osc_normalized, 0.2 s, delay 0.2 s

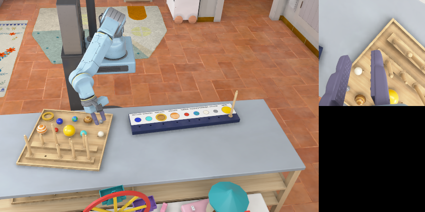R -37 -673 241, 27 -33 -91, -76 -65 1, 28. Camera 27 -1695 1199, 15 75 -65, 99 -15 5

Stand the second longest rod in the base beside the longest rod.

[-0.132, -0.049, -0.077, -0.007, -0.008, -0.011, 0.23]
